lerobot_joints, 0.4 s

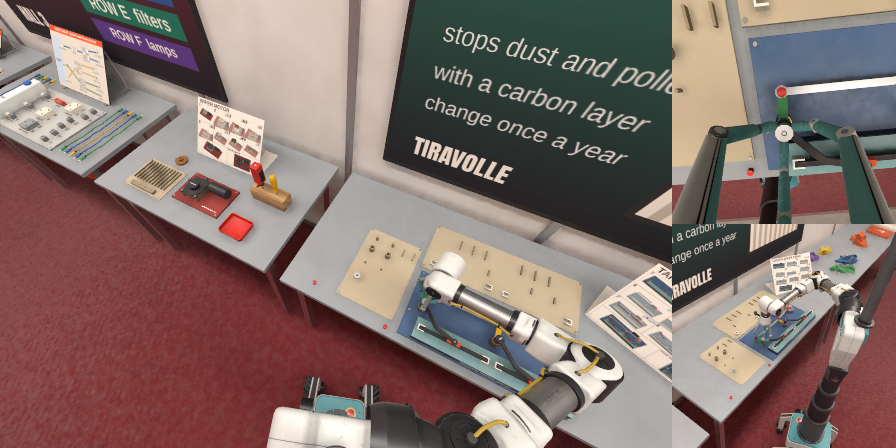R joints 61 61 -86 118 67 -78 -154, 468 -279 76, -1 0 -100, -83 -56 1, 25, tips 0 -19 200, 17 10 199, -16 9 199. Torso joints 478. Base. Camera 47 0 1181, 55 8 -83, 13 -99 -1
{"j1.pos": 61.1, "j2.pos": 60.9, "j3.pos": -86.1, "j4.pos": 118.5, "j5.pos": 67.2, "j6.pos": -78.5, "j7.pos": -154.4, "grip.pos": 15, "thumb_x.pos": 0.0, "thumb_y.pos": -19.3, "thumb_z.pos": 199.8, "index_x.pos": 16.8, "index_y.pos": 9.9, "index_z.pos": 199.2, "middle_x.pos": -15.8, "middle_y.pos": 9.5, "middle_z.pos": 199.5, "t1.pos": 477.7, "forward.pos": 0.0, "left.pos": 0.0, "turn_left.pos": 0.0}

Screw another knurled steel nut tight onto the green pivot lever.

{"j1.pos": 61.2, "j2.pos": 60.9, "j3.pos": -86.1, "j4.pos": 118.5, "j5.pos": 67.2, "j6.pos": -78.5, "j7.pos": -154.4, "grip.pos": 4, "thumb_x.pos": 0.0, "thumb_y.pos": -5.6, "thumb_z.pos": 195.1, "index_x.pos": 1.1, "index_y.pos": 0.9, "index_z.pos": 193.5, "middle_x.pos": 1.6, "middle_y.pos": -0.6, "middle_z.pos": 192.8, "t1.pos": 477.7, "forward.pos": 0.0, "left.pos": 0.0, "turn_left.pos": 0.0}
